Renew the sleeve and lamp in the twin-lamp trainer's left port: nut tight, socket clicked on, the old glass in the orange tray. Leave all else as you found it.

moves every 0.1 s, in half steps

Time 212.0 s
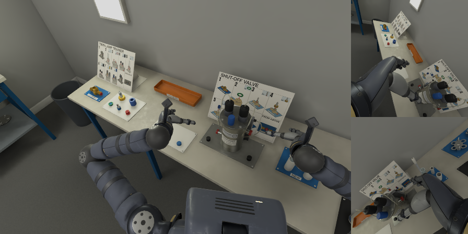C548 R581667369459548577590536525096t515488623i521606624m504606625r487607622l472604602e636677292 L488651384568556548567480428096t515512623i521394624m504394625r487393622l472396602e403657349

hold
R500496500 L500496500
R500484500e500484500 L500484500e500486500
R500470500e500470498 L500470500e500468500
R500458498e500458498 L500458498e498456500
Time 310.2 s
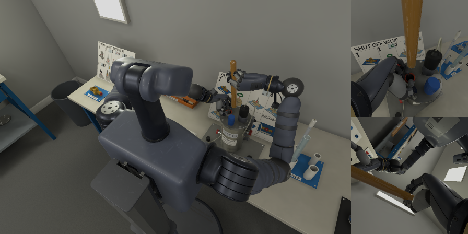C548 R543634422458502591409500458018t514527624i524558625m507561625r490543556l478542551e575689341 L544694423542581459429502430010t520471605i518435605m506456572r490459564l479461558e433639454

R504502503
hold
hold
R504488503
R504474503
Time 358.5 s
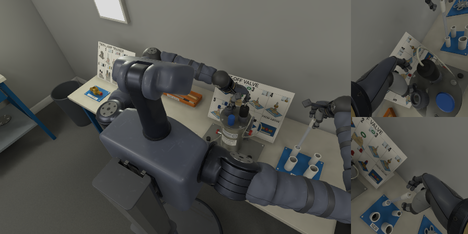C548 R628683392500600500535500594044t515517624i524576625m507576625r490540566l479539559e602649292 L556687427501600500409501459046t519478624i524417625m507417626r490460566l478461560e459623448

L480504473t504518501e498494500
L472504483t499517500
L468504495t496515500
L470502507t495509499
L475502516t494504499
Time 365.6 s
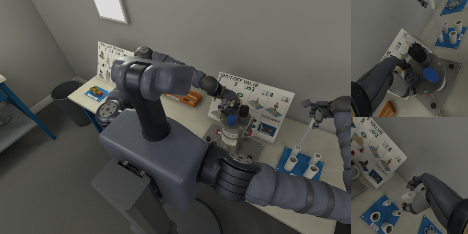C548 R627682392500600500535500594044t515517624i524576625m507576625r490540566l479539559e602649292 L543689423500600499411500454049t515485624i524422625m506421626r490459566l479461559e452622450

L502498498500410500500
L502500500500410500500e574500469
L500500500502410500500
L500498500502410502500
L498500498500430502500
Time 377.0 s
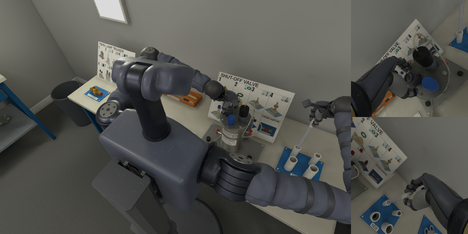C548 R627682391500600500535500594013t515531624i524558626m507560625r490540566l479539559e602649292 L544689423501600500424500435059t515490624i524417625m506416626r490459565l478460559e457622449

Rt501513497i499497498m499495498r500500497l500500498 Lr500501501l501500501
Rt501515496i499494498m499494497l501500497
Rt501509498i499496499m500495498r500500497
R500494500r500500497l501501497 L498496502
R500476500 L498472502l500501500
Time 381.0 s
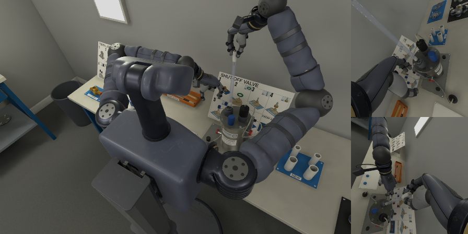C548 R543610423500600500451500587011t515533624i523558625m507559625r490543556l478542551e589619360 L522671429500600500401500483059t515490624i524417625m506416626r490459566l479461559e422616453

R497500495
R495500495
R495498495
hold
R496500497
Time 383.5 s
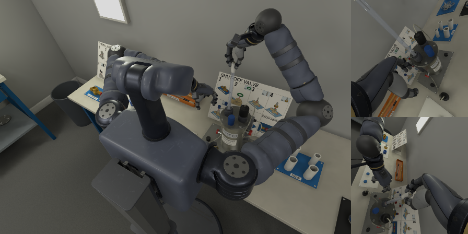C548 R543624423500600500451500587011t515533625i523558625m507559625r490543556l478542551e592628357 L514679423501600500408500462060t515491624i524416625m506416626r490459566l479461559e421618453

R500556500500510500500 L461552467500466500500e515528504
R500572500500516500500 L465566468500466500500
R500588500500522500500 L469578469500468500500
R500596500500524500500 L476588474500472500500
R500600500500524500500 L483594479500476500500e539574498
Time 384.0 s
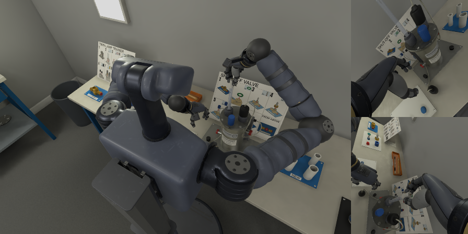C548 R543647423500600500468500595011t515533625i523558625m507559625r490543556l478542551e595640351 L506700415501600500423501437060t515491624i524416625m506416626r490459566l479461559e428632454

R500602500500522500500 L486598484500480502500e537570494
R500600500502522500500 L490598486500484502500e530572491
R500590500502522500500 L493594491502488500500e520574487
R500578500500518500500 L495586495502492500500e512560488
R498560500500512500500 L496570497500496500500e506544489
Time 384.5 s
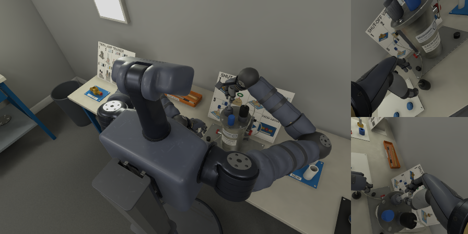C548 R543671423500600500486500599011t515533625i523558625m507559625r490543556l478542551e596654344 L504725412500600500431500428060t515491624i524416625m506416626r490459566l479461559e435651452

R498546500500506500500 L498552498e504532490
R500536498 L498528500
R500534498
R500530500
R500526500
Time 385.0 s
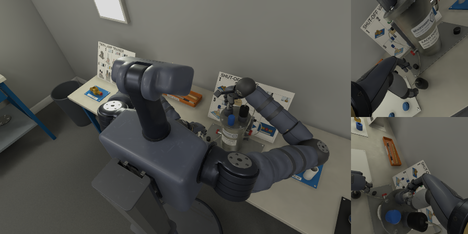C548 R543681423500600500488500599011t515533624i523558625m507559625r490543556l478542551e595660341 L504730412500600500431500428060t515491624i524416625m506416626r490459566l479461559e435655451

R500514500
R500510498 L500500500
Rt502511496m499495498
Rt502512496i500495498
Rt502513496m499494498
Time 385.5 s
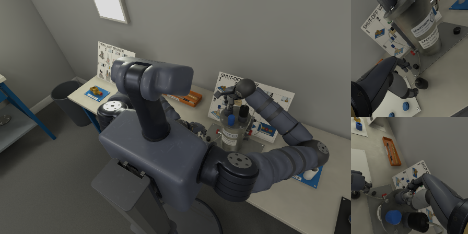C548 R543681423500600501488499599010t515534624i524558625m506559625r490543556l478542551e595660340 L504730412500600500431500428060t515491624i524416625m506416626r490459566l479461559e435655450

Ri499495498
Rt501506498i499498499m500497499 L500514500
Rt500499500i499500500m501500500 L500538500500498500500
Rt500498500i500501500m500502500 L498558502e502530490
Rt500497500i500503500m500503500 L496566501e502532488
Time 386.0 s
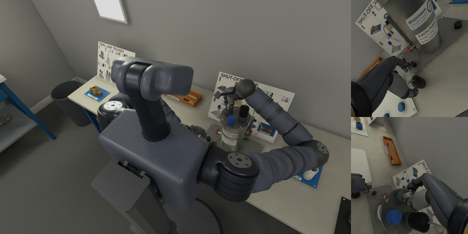C548 R543682423500600500488500599013t515531624i524559625m506559624r490543556l478542551e595660340 L503739412500600500432500427060t515491624i524416625m506416626r490459566l479461559e435659449

R500492500t500497500i500504500m500504500 L496562499e502532488
R500472500t500492500i500509500m500510501r500499502l500499501 L496552499e502528488
R500454500t500489501i500513501m500514501r500500504l501497503 L496536499
R500444500t500491500m500511500r500499505l501498505 L498516500
R500446500m500506500r500497505l501499503
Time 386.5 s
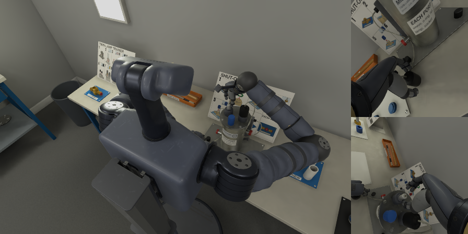C548 R543672423500600500488500599038t515521624i524573626m506574625r490542560l479539555e596656343 L503749412500600500432500427060t515491624i524416625m506416626r490459566l479461559e435665447

R500456500r500497504l500500502
R500472500r500498503l500500502
R500488500r500500502
Rr500500502 Lr499501501
Rr500500502l501500502
Rr500500502
Lt500491500i500509500m501509499
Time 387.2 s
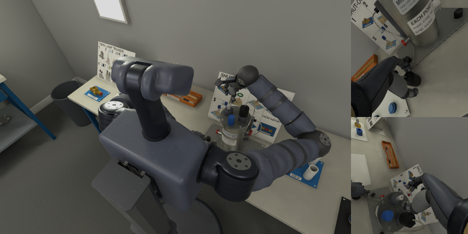C548 R543667423500600500488500599040t515520624i524574626m506574625r490540566l479539558e596653345 L503749412500600500432500427060t515491624i524416625m506416626r490460566l479461559e435665447

Rl500500501 Lt500487500i500512500m501512499r501499500
Rl500500501 Lt500488500i500512500m500512500
Lt500490500i500512500m500512500
Lt500499500i500501500m500501500
Lt500489498i499505499m500505498r500500498l500499499
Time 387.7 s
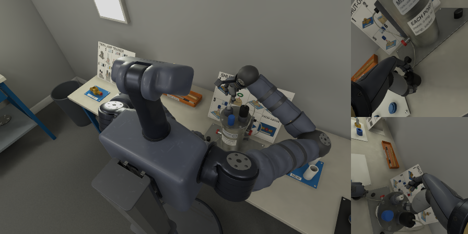C548 R543667423500600500488500599040t515520624i524574626m506574625r490540566l479539559e596653345 L503749412500600500432500427036t515481625i524430626m507429626r491460566l479461559e435665447

Lt501478495i498510497m499510496r500500497l501500497
Lt502474493i498513497m499513496
Lr499500497l501500497
Lr499500497l500500497
R500484500 L500488500t502475493i499513497
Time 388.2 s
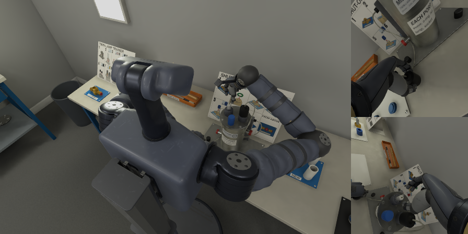C548 R543667423500600500488500599040t515520624i524574626m506574625r490540566l479539559e596653345 L503749412500600500432500427034t515478624i523430625m506430625r490460562l479461556e435665447

R500456500500502500500e504468511 L500468500r500500497l500500498
R511440494501504504500e510464500 L500442500m500513496l500499498
R531440481502510514500 L500420500
R551454472502516523500 L504406501t502475493r500499497l500499498e497446520
R564472466504518527500 L506398503e501436518
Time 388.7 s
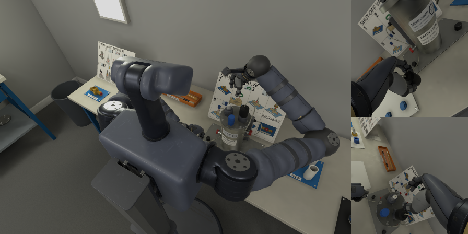C548 R549654420490600502495498600040t515520624i524574626m506574625r490540566l479539559e599647341 L503732412501600500432501427033t515478624i524430625m506430625r490460559l478460553e434656450

R566486464504518529500 L509396507e499432518
R564490464503518531500 L514398512i498514497r500499499l500499499e500434514
R564492466503520531500 L518398517e498432512
R564492466504520529500 L517398521e493432509
R563490463504518529500 L519398521t502474493r500499499l500499500e495426505
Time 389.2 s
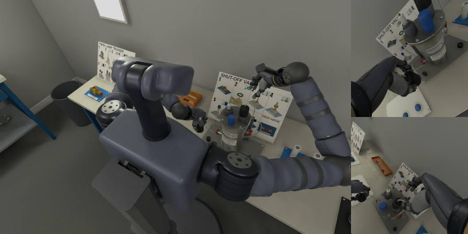C548 R565651412466594508512496599040t515520624i524574626m506574625r490540566l479539559e604651318 L506707415500600500432500427033t515478624i524430626m506430626r490458557l478459551e433638454

R563490463504518529500 L519398519
R563492463504518529500 L518394517
R556492464504518527500 L517392519i498515496m500516494
R545492469502516523500 L525394518e501436494
R536492475501512518500 L542406517500502500500e518440491
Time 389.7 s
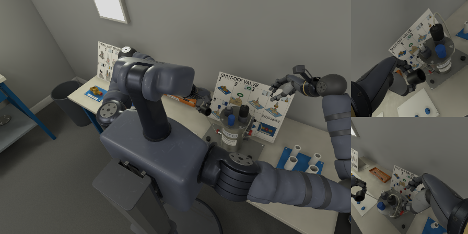C548 R582648402443580520531498595040t515520624i524574626m506574625r490540566l479539559e603650299 L513676421500600500431500427030t514476624i526430626m506433626r490457556l478458551e432620453

R525496486500508512500 L567426513500504500500
R513500496 L588450508500506500500t502486495i498510497m500505498
L596476505500506500500t498516506i501493503m500491504r500502510l501503509
L593490503500506500500i501492503
L557496501l501502507
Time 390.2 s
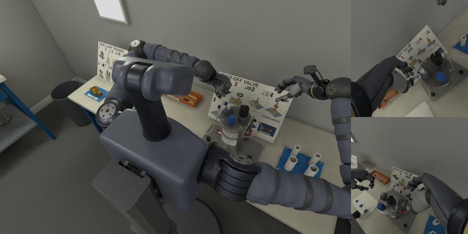C548 R585647400440577522535500594040t515520624i524574626m506574625r490540566l479539559e603650296 L533664423500600499428499430005t516460621i523440624m506440623r490459561l478460555e448614450

Lr500500502
Lr500500501
hold
hold
hold
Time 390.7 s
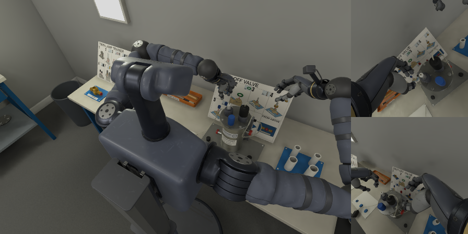C548 R585647400440577522535500594040t515520624i524574626m506574625r490540566l479539559e603650296 L537664423500600500428500431021t515472625i524436625m506435625r490460566l479461559e450614450

hold
hold
hold
hold
hold
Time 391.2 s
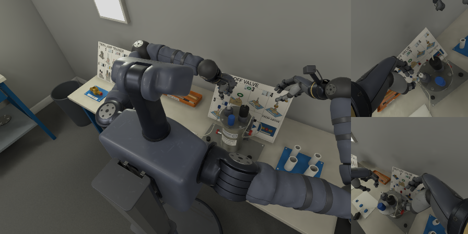C548 R585647400440577522535500594040t515520624i524574626m506574625r490540566l479539559e603650296 L537664423500600500428500431021t515472625i524436625m506435625r490460566l479461559e450614450

hold
hold
hold
hold
hold
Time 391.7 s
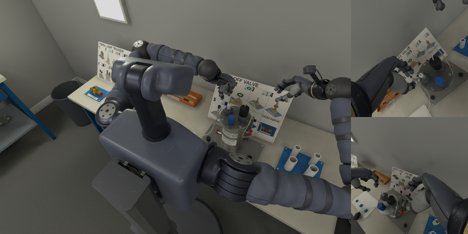C548 R585647400440577522535500594040t515520624i524574626m506574625r490540566l479539559e603650296 L537664423500600500428500431021t515472625i524436625m506435625r490460566l479461559e450614450

hold
hold
L471504504494506497500t500506500i500494500m500494500
L440510511487512494500t500514500i500485500m500486500
L410516516479516493500t500518500i500481500m500482500
L394520518475518492500
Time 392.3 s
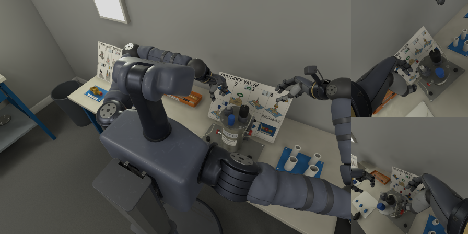C548 R585647400440577522535500594040t515520624i524574626m506574625r490540566l479539559e603650296 L526666425503599491422497437045t515483625i524423625m506423625r490460566l479461559e433619453

L388524519473520490500e333544496
L388532515473522490500
L395546510473524490500
L404562507471522489500
L414580505473522490500
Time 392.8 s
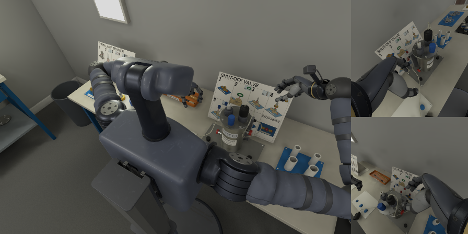C548 R585647400440577522535500594040t515520624i524574626m506574625r490540566l479539559e603650296 L497677427509593465411492456059t515490625i524416625m506416625r490460566l479461559e391633445

L423590500475522490500
L430596497475520492500
L434598496475520492500
L434598494475520490500
L434598494475522490500
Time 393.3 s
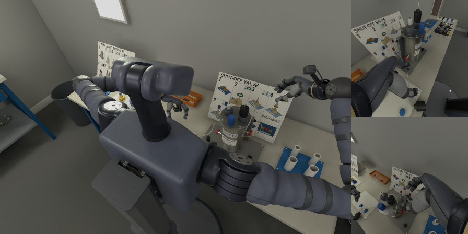C548 R585647400440577522535500594040t515520624i524574626m506574625r490540566l479539559e603650296 L478702425508581442403492476059t515490625i524416625m506416625r490460566l479461559e375641434

L438600496477522490500
L444602495477520490500e515538504
L454598495477520490500e525544510
L464590496481518491500e536552514
L476574496485514494500
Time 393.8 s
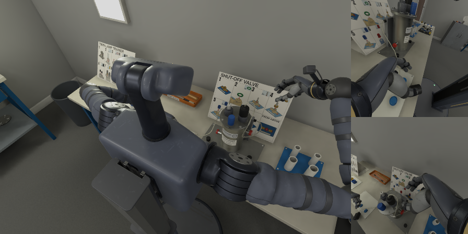C548 R585647400440577522535500594040t515520624i524574626m506574625r490540566l479539559e603650296 L463729423503566425400498495059t515490625i524416625m506416625r490460566l479461559e379653435

L484554497489510494500
L490528498
L496508499
hold
hold
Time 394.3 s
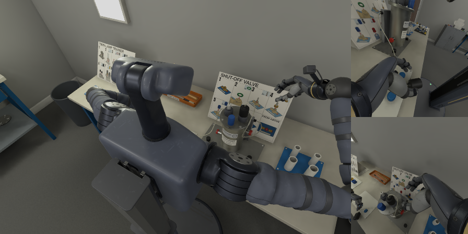C548 R585647400440577522535500594040t515520624i524574626m506574625r490540566l479539559e603650296 L461736423501562421400500499059t515490625i524416625m506416625r490460566l479461559e383658435

hold
hold
hold
L500500502
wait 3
L500516490
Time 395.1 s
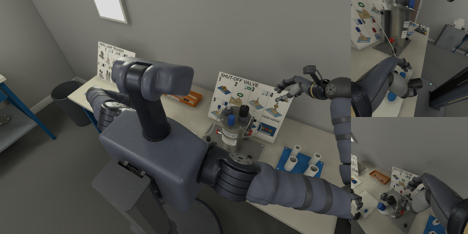C548 R585647400440577522535500594040t515520624i524574626m506574625r490540566l479539559e603650296 L461736423501562421400500499059t515490625i524416625m506416625r490460566l479461559e383658435

L501530482
L501538478
L501538478
L500538476
L499538478
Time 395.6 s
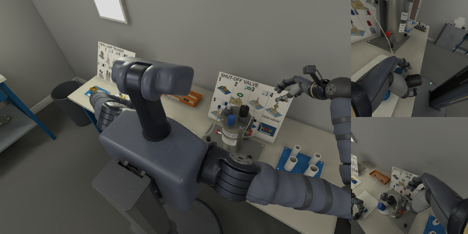C548 R585647400440577522535500594040t515520624i524574626m506574625r490540566l479539559e603650296 L461747417501562421400500499059t515490625i524416625m506416625r490460566l479461559e385664434

L501534482
L503526484
L499514492500498502500
hold
L500500498500500500500
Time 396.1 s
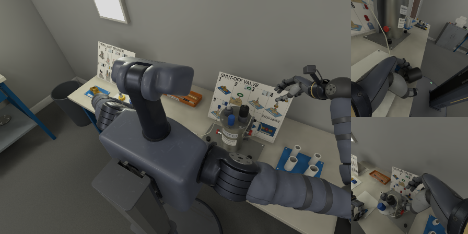C548 R585647400440577522535500594040t515520624i524574626m506574625r490540566l479539559e603650296 L461751414501561421400500498059t515490625i524416625m506416625r490460566l479461559e386667433

hold
L500500500
hold
hold
hold
L500498498500496500500t500491500i500507500m500506500
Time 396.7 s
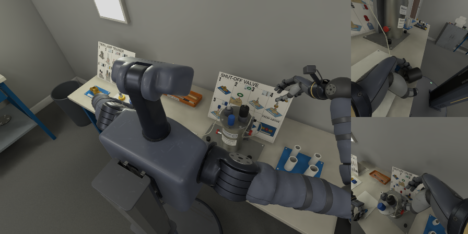C548 R585647400440577522535500594040t515520624i524574626m506574625r490540566l479539559e603650296 L461751414501561421400500499059t515490625i524416625m506416625r490460566l479461559e386667433

L502498498500492500500t500486500i500512500m500512500
L502498498500492500500i500512500m500512500
L502498498500492500500t500489500i500512500m500512500
L502498498500494500500t500497499i500502500m500502500
Lt501483496i499508499m500507498r500500498l500500498
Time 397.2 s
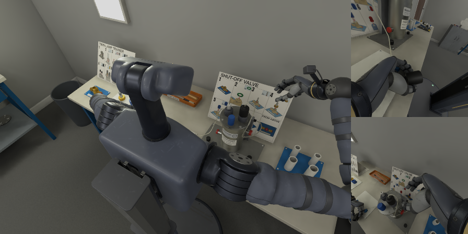C548 R585647400440577522535500594040t515520624i524574626m506574625r490540566l479539559e603650296 L462751413506561421400500492037t514480625i524428626m506428626r490460566l479461559e384667432

L500500500t503470491i498514496m500514495r500500497
Lt503468490i498517496m500516495l501500497
Lr500500497
Li498516496m499515495r500500497l501499497
Lt503468490
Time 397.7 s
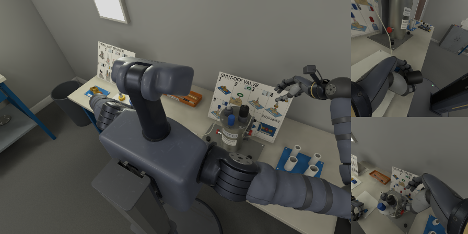C548 R585647400440577522535500594040t515520624i524574626m506574625r490540566l479539559e603650296 L462751413506561421400500492034t515478624i524428625m506428625r490460562l479460555e384667432

Li498516496m499516495r500500497l500500498
Lr500500497l500500498
hold
Lm500516494r500499497l500499498
hold
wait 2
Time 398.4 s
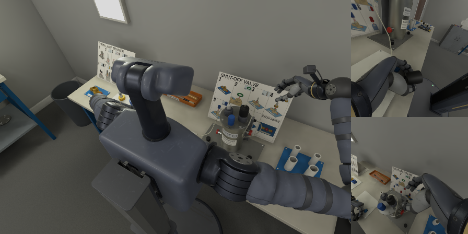C548 R585647400440577522535500594040t515520624i524574626m506574625r490540566l479539559e603650296 L462751413506561421400500492034t514478625i524428625m506428626r491459557l479459552e384667432

L500496500r499499499l500499499
L502476500
L506454503502500500500
L517432507506502501500
L530418513510504500500
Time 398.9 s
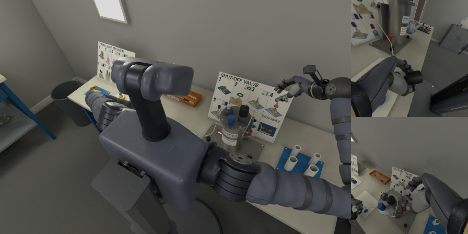C548 R585647400440577522535500594040t515520624i524574626m506574625r490540566l479539559e603650296 L465740415506564423400500493034t514478625i524428625m506428625r490458556l478458551e381661433

L547418522514506500500
L558422527518508501500
L564424528520508499500
L567424527522508499500
L565424523527510498500
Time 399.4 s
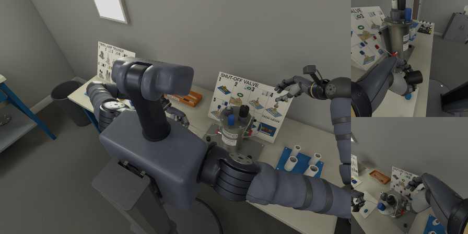C548 R585647400440577522535500594040t515520624i524574626m506574625r490540566l479539559e603650296 L481719423500578437400500500034t514478625i524428626m506428625r490458556l478458551e385653438

L562422520531514495500
L560420516536516491500e534466528
L559418511540518490500e538460528
L555418509542520490500
L554420506544522489500
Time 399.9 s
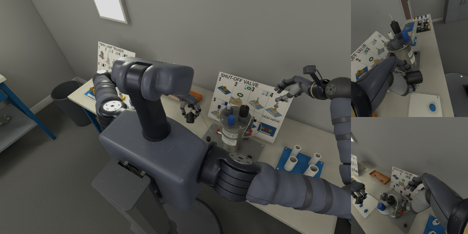C548 R585647400440577522535500594040t515520624i524574626m506574625r490540566l479539559e603650296 L497697428499595470402505518034t514478625i524428626m506428625r490458556l478458551e394644446

L552420506544522489500
L552420506544522489500
L552422506544522489500
L552428504543522487500e550456516
L555436499541522484500
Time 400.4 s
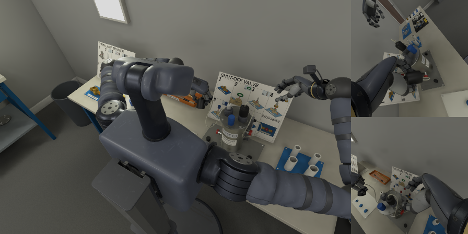C548 R585647400440577522535500594040t515520624i524574626m506574625r490540566l479539559e603650296 L512677431508599511408503540034t514478625i524428626m506428625r490458556l478458551e407633452

L554444492541524482500
L555454486540524480500
L557466483536526477500
L558476479534528475500
L558480477534528475500
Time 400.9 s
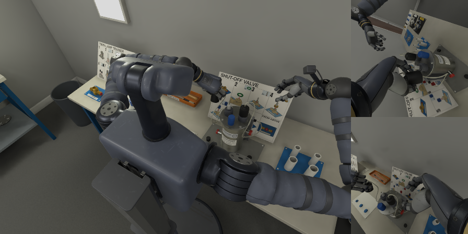C548 R585647400440577522535500594040t515520624i524574626m506574625r490540566l479539559e603650297 L529666428533586540422502562034t514478625i524428626m506428625r490458556l478458551e420628454

L559484475532526475500
L557492475530524476500e540506502
L548510477519516485500
L535524481509508493500
L520520489
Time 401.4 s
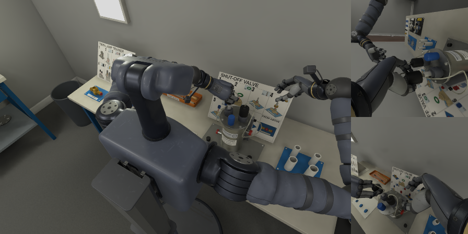C548 R585647400440577522535500594040t515520624i524574626m506574625r490540566l479539559e603649296 L542667422551571548432499574034t514478625i524428626m506428625r490458556l478458551e431631454

hold
hold
hold
hold
L500500498500486500500
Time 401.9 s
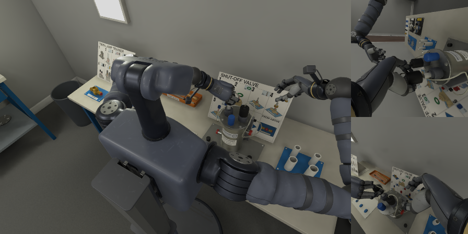C548 R585647400440577522535500594040t515520624i524574626m506574625r490540566l479539559e603649296 L542667422550571549431499573034t514478625i524428626m506428625r490458556l478458551e432632454

L502500498498468500500
L505500497498454500500
L505498497500446500500
L507498495500442500500
L509498495500438500500e591498478
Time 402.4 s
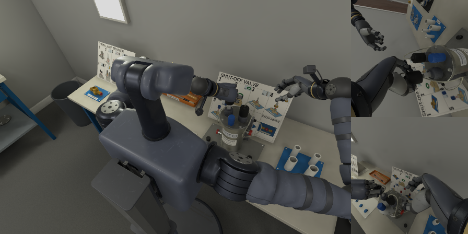C548 R585647400440577522535500594040t515520624i524574626m506574625r490540566l479539559e603649296 L543667422523572565406500534034t514478625i524428626m506428625r490458556l478458551e446636452

L509498497500438500500e594492470
L509498497500438500500e593494464
Re501506504 L506498499502438500500e588494457
L506500499502438500500
Re500504500 L508500499500438502500e578470454
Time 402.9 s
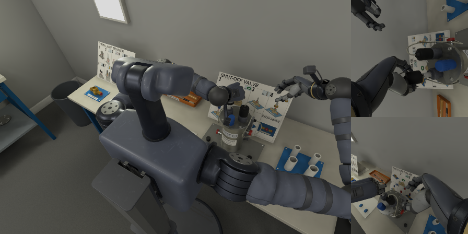C548 R585647400440577522535500594040t515520624i524574626m506574625r490540566l479539559e603650296 L543667422483573567403500476034t514478625i524428626m506428625r490458556l478458551e470635443

L508498501500438502500e571442450
L508498503502442500500e558450454
L506498503502448500500e547458457
L504498503500458500500e537454461
L504498503500468500500e525462470
